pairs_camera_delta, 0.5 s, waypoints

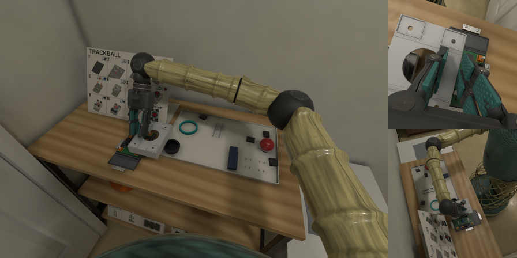R -205 5 666, -15 96 25, -95 -21 22, 25. Base. Camera 1369, 0 -71 -70

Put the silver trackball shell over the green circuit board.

position x=-55 y=-13 z=+13 rotation rx=+0.0 ry=+0.0 rz=+0.0 grip=-8 | base forward=+0 left=+0 turn_left=+0.0
